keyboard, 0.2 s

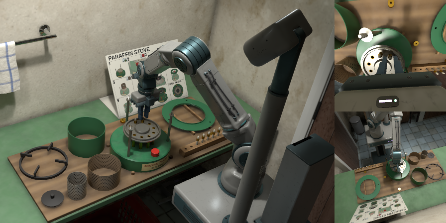R 28 1079 1468, 0 100 0, 80 0 60, 18. Base. Camera 1253, 7 58 81, 99 -12 0

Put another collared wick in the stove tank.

> d19 r21 w6
